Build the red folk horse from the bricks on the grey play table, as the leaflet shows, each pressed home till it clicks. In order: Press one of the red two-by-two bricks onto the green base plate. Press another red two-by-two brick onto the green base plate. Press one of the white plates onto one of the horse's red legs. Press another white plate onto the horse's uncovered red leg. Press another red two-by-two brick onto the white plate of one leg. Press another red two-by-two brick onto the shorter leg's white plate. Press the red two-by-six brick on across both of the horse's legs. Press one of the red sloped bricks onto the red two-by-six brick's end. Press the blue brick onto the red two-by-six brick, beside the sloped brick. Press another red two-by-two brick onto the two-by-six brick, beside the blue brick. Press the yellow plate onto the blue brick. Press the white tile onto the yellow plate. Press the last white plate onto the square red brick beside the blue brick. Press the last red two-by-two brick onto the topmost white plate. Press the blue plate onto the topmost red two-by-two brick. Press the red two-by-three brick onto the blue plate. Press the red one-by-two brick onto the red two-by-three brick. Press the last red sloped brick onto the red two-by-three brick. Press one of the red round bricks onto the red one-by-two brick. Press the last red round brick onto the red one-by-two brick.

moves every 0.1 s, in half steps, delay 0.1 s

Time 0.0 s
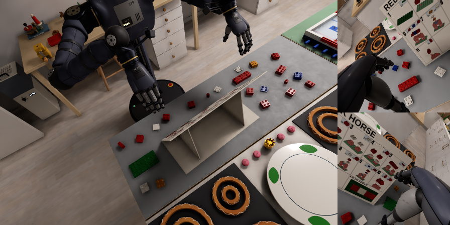C556 R460633357500600500552500415096t515488623i521606624m504606625r487607622l472604602e372617378 L545651432500600500448500585096t515512623i521394624m504394625r487393622l472396602e540650517

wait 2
Li501500500r500511501l500502501
Li502500500m501500500r500542494l502524507
Li502500500m502500500r502563467l506554496
Lr503551448l507561468
Ll505539455
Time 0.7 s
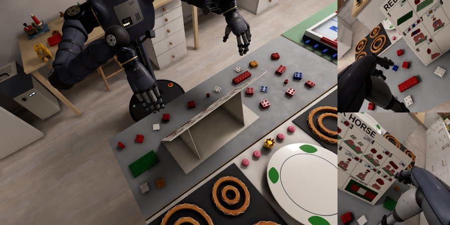C556 R460633357500600500552500415096t515488623i521606624m504606625r487607622l472604602e372617378 L545651432500600500448500585096t515512623i523394624m506394625r489457591l477450598e540650517

Ll501511465
Ll500499483
Lr500500495
R493492495500498500500 Ll501500497
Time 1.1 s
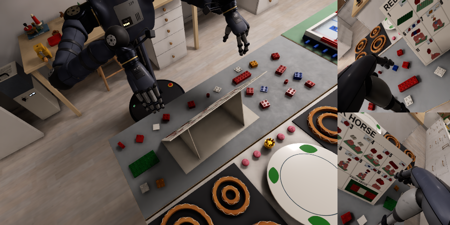C556 R460633357500600500552500415096t515488623i521606624m504606625r487607622l472604602e372617378 L545651432500600500448500585096t515512623i523394624m506394625r490460570l478461562e540650517

R480482489500496500500
R464468477500488500500
R449454465500478500500
R444448463500472500500
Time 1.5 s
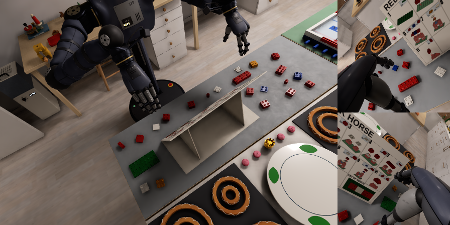C556 R454628353500600500558500419096t515488623i521606624m504606625r487607622l472604602e366615378 L545651432500600500448500585096t515512623i523394624m506394625r490460567l479461560e540650517

R449452467500472500500
R460462473500480500500
R471474480500488500500
R484486488
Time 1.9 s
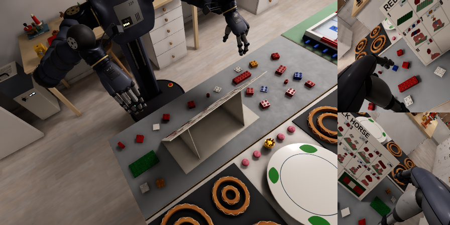C556 R444618346500600500571500430096t515488623i521606624m504606625r487607622l472604602e359611379 L545651432500600500448500585096t515512623i523394624m506394625r490460567l479461560e540650517

hold
hold
hold
Le510484511
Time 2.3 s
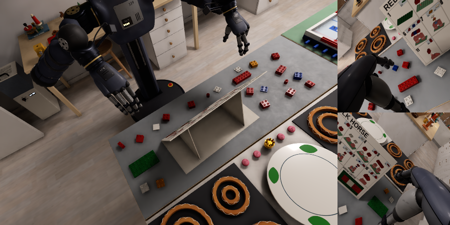C556 R443617345500600500572500431096t515488623i521606624m504606625r487607622l472604602e359611379 L545651431500600500448500585096t515512623i523394624m506394625r490460567l479461560e540650517

Le522458527
L500498500e527442535
Le527436535
Le523438531
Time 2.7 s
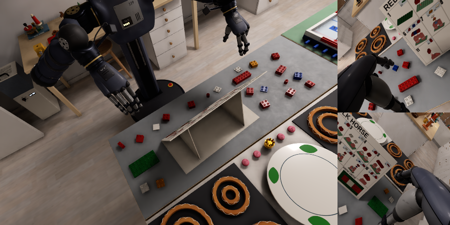C556 R443617345500600500572500431096t515488623i521606624m504606625r487607622l472604602e359611379 L545651431500600500448500585096t515512623i523394624m506394625r490460567l479461560e545639524

Le518442526
Le513448522
Le511450519
Le510448517
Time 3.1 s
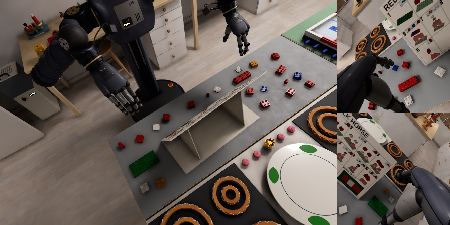C556 R443617345500600500572500431096t515488623i521606624m504606625r487607622l472604602e359611379 L545651431500600500448500585096t515512623i523394624m506394625r490460567l479461560e548627528

Le508452513
Le506456511
Le503462510
Le503462508
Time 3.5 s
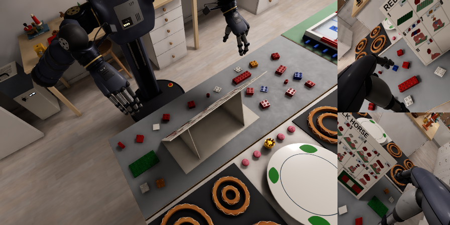C556 R443617345500600500572500431096t515488623i521606624m504606625r487607622l472604602e359611379 L545651431500600500448500585096t515512623i523394624m506394625r490460567l479461560e550617531

Le501464506
Re500502500 Le501468506
Re502506500 Le501466504
Re504508497 Le501468504
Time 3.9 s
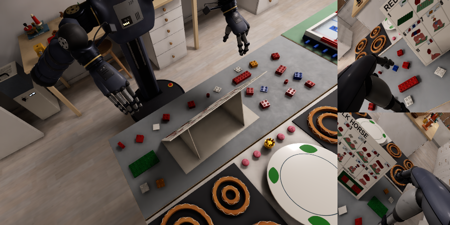C556 R443617346500600500572500431096t515488623i521606624m504606625r487607622l472604602e359612379 L545651432500600500448500585096t515512623i523394624m506394625r490460567l479461560e550610532

hold
hold
hold
hold
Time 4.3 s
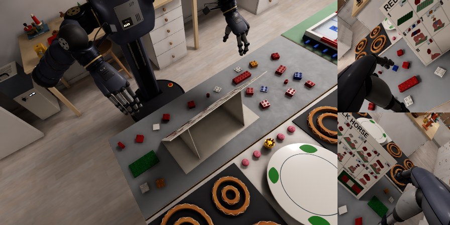C556 R443617345500600500572500431096t515488623i521606624m504606625r487607622l472604602e360612379 L545651432500600500448500585096t515512623i523394624m506394625r490460567l479461560e550607532

hold
R498500500 L515508506500498500500t500494501i500510501m500507500
L532518514500492500500t500488501i500515501m500512500
L549528521500480500500t500488501i501514500m500512500e497500519
L560534524500472500500t500487500i501511500m500512500
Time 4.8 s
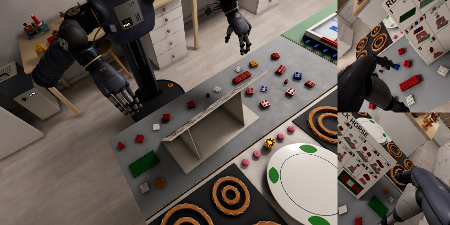C556 R442617345500600500572500431096t515488623i521606624m504606625r487607622l472604602e359612379 L550654433500600500444500583084t515504624i523407625m506403625r490460567l479461560e549607535

L564536525500468500500t500488500i500511500m500512500
L566538525500464500500t500488500i500506500m500512500
L566536525500464498500t500494500i500505500m500505500
L566536525500466498500t500496500m500504500
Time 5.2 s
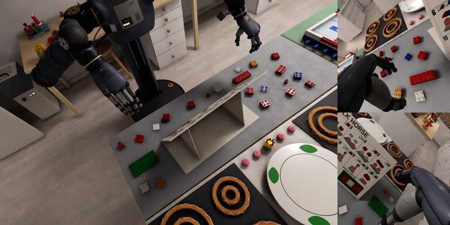C556 R443617345500600500572500431096t515488623i521606624m504606625r487607622l472604602e359612379 L564662439500600500425500566057t515489624i524418625m506417625r490460567l479461560e549609537

L566536525500466500500t500492500i500506500m500504500r500499499l500500499
L566534525500466500500t500499500i500501500m500502500l500500499
L564536525500466500500i500499500l499500500
L564536525500466498500t500503500l500500501
